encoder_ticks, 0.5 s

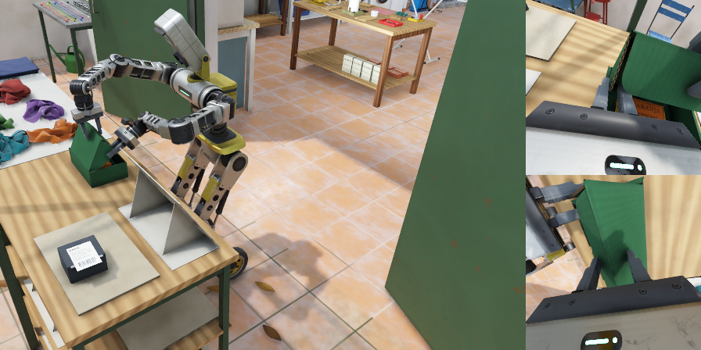R joints 110 2 -110 48 -58 94 -47, 535 -33 190, -10 0 -99, 99 -1 -10, 48. L joints 94 27 -105 119 -155 87 106, 513 62 134, 87 2 -49, 4 -100 3, 16. Torso joints 358. Base. Camera 1054 1688 1114, -54 -64 -55, -78 62 6
3304,2073,791,2597,1389,3117,1517,48,3113,2352,851,3404,288,3034,3251,16,358,0,0,2048

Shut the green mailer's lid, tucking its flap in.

3301,2074,789,2599,1386,3111,1518,47,3130,2511,901,3536,380,2870,3180,13,358,0,0,2048
